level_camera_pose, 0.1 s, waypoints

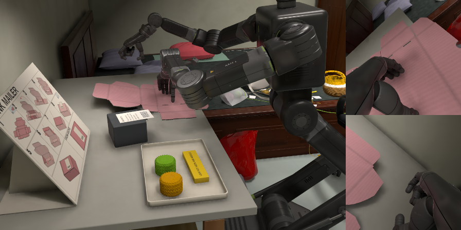R -212 413 1635, -10 99 -1, -98 -10 -16, 30, tips 16 16 107, 16 78 108, 6 44 74, -10 40 66, -21 39 60. L -24 516 1419, -1 100 1, 16 1 -99, 83, tips 15 2 125, 21 -96 125, 4 -96 125, -12 -97 122, -28 -97 106. Base. Camera 1333, -1 40 92, 100 3 0
R447603659490599499402490484030t500500500i500500500m500500500r500500500l500500500 L494629605499600501516501401083t500500500i500500500m500500500r500500500l500500500 B500500500

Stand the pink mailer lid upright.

R447603659489599499402489485038t501493510i500510512m499504518r500498509l501499505 L494631604500600500516500401068t499495500m500507501
